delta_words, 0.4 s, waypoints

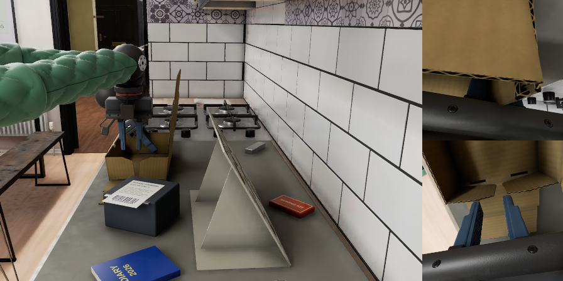R -200 303 989, 0 100 0, 100 0 6, 28. L -178 379 1219, 59 80 9, -3 -9 100, 13. Base. Camera 414, 0 28 96, 100 -1 0

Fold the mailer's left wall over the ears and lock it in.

R right 1 tipaway 0 L left 1 down 1 away 1 tipright 1 close 1 B500500500
